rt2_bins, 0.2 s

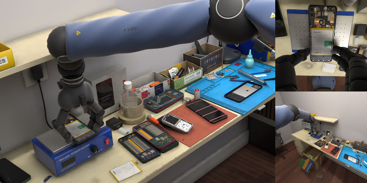R 1042 100 113, 7 0 -100, -3 -100 0, 68, tips 0 -45 176, 15 46 178, -15 47 178. Camera 127 580 799, 69 -54 -48, -65 -76 -8

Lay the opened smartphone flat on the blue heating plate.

0 128 127 126 128 128 128 165 128 128 128 128 128 128 128 128 128
